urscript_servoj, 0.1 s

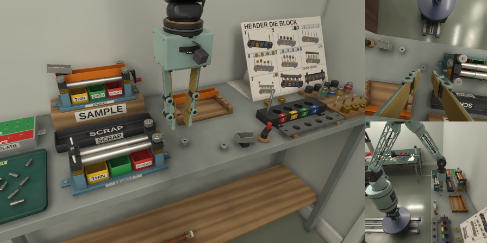R joints 2 39 109 0 32 -3, 766 -28 90, 1 0 -100, 0 100 0, 37. Torso joints 147. Base. Camera 235 219 472, 75 -36 -56, -42 -91 3
servoj([0.0396, 0.6820, 1.8941, 0.0070, 0.5596, -0.0486])
rq_move(202)
set_torso([0.147])
set_base([0.000, 0.000, 0.0000])

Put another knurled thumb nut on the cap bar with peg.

servoj([0.0520, 0.6870, 1.9080, 0.0030, 0.5508, -0.2385])
set_base([0.000, 0.000, 0.0001])
